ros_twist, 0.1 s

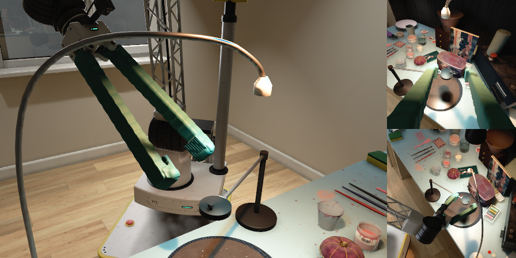R 772 220 281, 26 72 -64, 94 -34 0, 93. Camera 1273 335 558, -90 -18 -39, -21 98 3

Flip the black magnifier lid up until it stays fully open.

twist: {linear: {x: 0.048, y: 0.118, z: -0.100}, angular: {x: 0.03, y: -0.02, z: -0.04}}
gripper: {position: 0.053}
